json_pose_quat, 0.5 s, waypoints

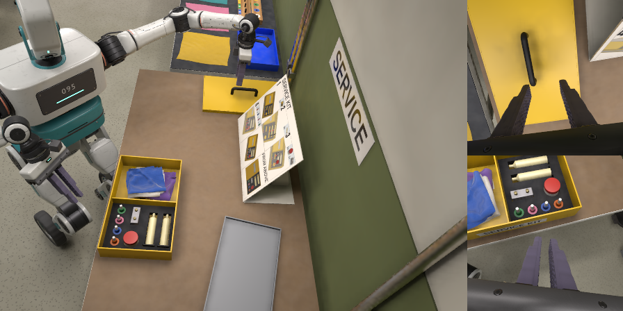R 419 -190 144, 45 15 -88, 32 -95 0, 14. L 376 628 132, 0 -1 -100, 67 -74 1, 49. Base. Camera 1079 -418 1131, -34 54 -77, 75 65 13
{"right": {"position": [0.419, -0.190, 0.144], "rotation": [0.039, -0.957, -0.158, -0.242], "gripper": 0.014}, "left": {"position": [0.376, 0.628, 0.132], "rotation": [0.006, 0.933, 0.359, -0.004], "gripper": 0.049}, "base": [0.000, 0.000, 0.000]}

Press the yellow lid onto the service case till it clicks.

{"right": {"position": [0.423, -0.211, 0.140], "rotation": [0.040, -0.955, -0.145, -0.254]}, "left": {"position": [0.379, 0.674, 0.116], "rotation": [0.002, 0.933, 0.359, -0.002]}}
